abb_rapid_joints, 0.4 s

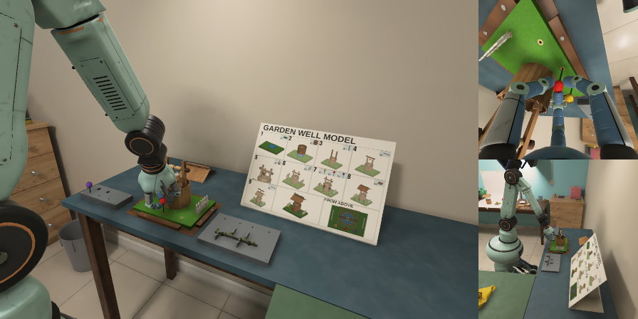R joints 6 0 142 -116 -15 -4, 346 14 66, 35 18 -92, -46 89 -1, 17, tips 0 -15 147, 14 9 147, -15 9 147. Torso joints 184. Base. Camera -148 -398 454, 87 31 -37, 35 -94 4
MoveAbsJ [6.3,0.3,142.4,-116.2,-14.9,-3.9], vmax, fine, tool0;
g_MoveTo 16.9;
Set_thumb [0.0,-15.2,146.6];
Set_index [14.3,8.9,147.0];
Set_middle [-14.9,8.8,147.3];
Set_torso [184.1];
Set_base [0.0,0.0,0.0];

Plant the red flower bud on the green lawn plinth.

MoveAbsJ [6.3,1.2,142.7,-112.4,-14.5,-7.9], vmax, fine, tool0;
g_MoveTo 14.6;
Set_thumb [0.0,-14.5,146.7];
Set_index [13.3,8.1,146.7];
Set_middle [-12.9,7.7,146.3];
Set_base [-0.1,-0.1,0.0];
